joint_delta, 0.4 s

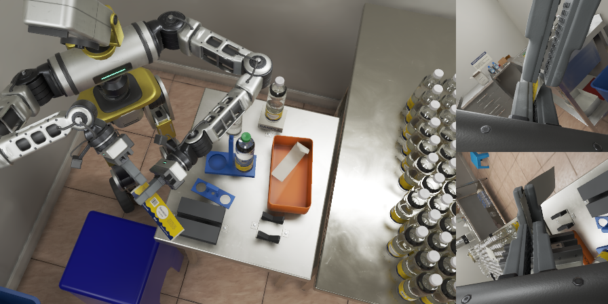R joints 115 38 -81 116 75 -78 -27, 474 -62 379, 72 26 -64, -61 -22 -77, 5. L joints 92 33 -88 100 -31 4 -107, 512 -83 355, 34 -94 0, -60 -22 -77, 2. Torso joints 480. Base. Camera 932 -62 1393, -38 20 -90, 47 88 0

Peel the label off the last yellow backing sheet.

R498501499499498502499502 L500500500500500500500499
